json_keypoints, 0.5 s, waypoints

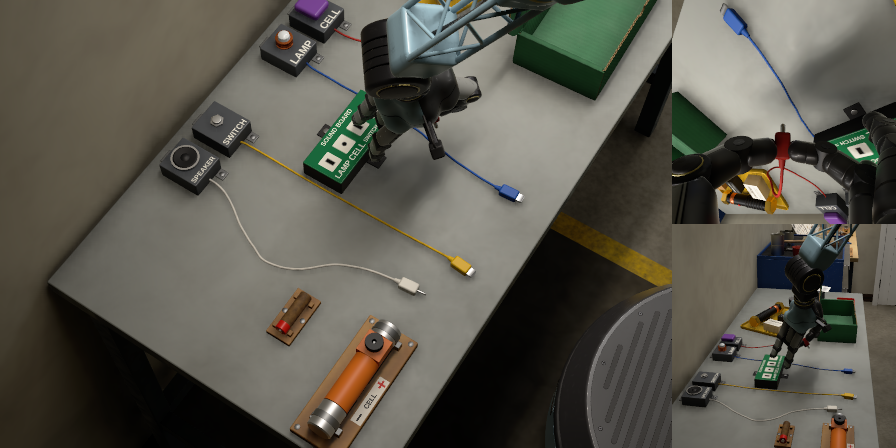R 623 -2 97, -6 -39 -92, 79 55 -28, 10, tips 0 -19 157, 30 95 176, 0 14 159, -30 102 174. Camera 338 886 1456, 22 -43 -88, -91 -41 -3
{"arm": {"points": [629.9, 44.9, 206.8, 611.3, -10.5, 100.9, 635.0, 6.1, 92.4], "thumb": [0.0, -19.1, 156.9], "index": [30.3, 95.0, 176.1], "middle": [0.0, 14.3, 159.4], "ring": [-30.3, 102.4, 173.8]}}

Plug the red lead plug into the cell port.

{"arm": {"points": [692.6, 116.7, 188.7, 679.5, 29.9, 106.2, 698.9, 32.9, 102.4], "thumb": [0.0, -4.2, 148.0], "index": [30.3, 95.5, 175.7], "middle": [0.0, -9.3, 144.9], "ring": [-30.3, 107.6, 170.2]}}
